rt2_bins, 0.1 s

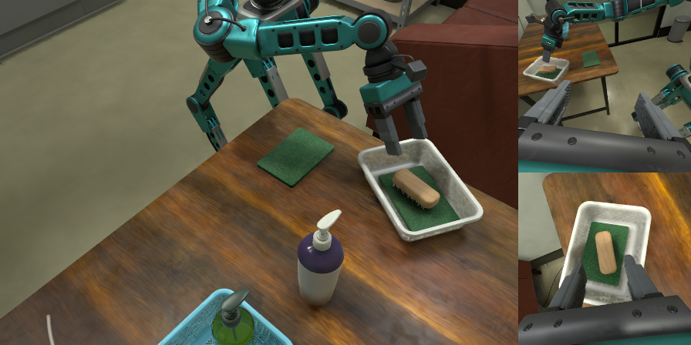R 631 -350 126, 56 -12 -82, -21 -98 0, 56. L 430 83 304, -17 -88 -45, -92 31 -25, 94. Camera 852 -973 725, -46 49 -74, 75 66 -3

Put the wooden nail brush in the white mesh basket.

0 122 129 134 128 128 128 102 128 128 128 128 128 128 0
